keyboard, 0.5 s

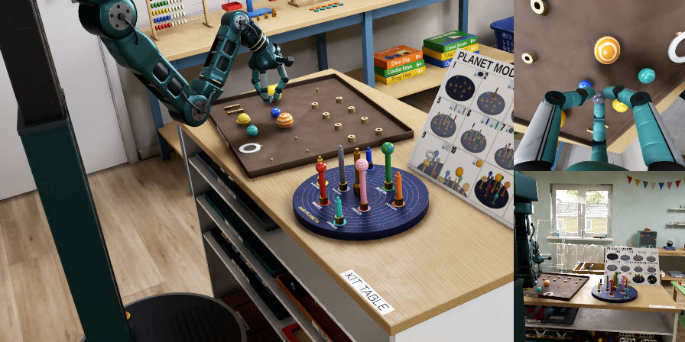R -47 671 1745, -1 100 0, -96 -1 -29, 17, tips 0 -18 152, 14 8 152, -14 8 152. Base. Camera 755, -6 46 89, 99 12 0

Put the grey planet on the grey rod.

> d73 r19 s83 e20 x15
